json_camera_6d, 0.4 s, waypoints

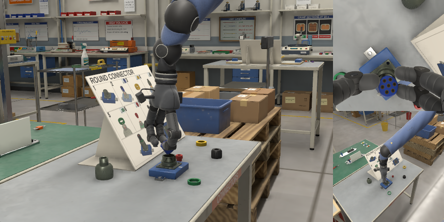R -10 99 1201, -5 98 18, -43 -19 89, 22, tips 0 -24 158, 15 18 159, -15 22 160. Camera 1246, -2 -98 -19
{"arm": {"position": [-0.010, 0.099, 1.201], "rotation": [-0.904, 0.035, -0.426, -0.425, -0.186, 0.886], "gripper": 0.022, "thumb": [0.000, -0.024, 0.158], "index": [0.015, 0.018, 0.159], "middle": [-0.015, 0.022, 0.160]}}

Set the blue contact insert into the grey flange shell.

{"arm": {"position": [-0.008, 0.092, 1.200], "rotation": [-0.791, -0.425, -0.440, -0.319, -0.329, 0.889], "gripper": 0.005, "thumb": [0.000, -0.020, 0.157], "index": [0.015, 0.015, 0.158], "middle": [-0.015, 0.018, 0.159]}}
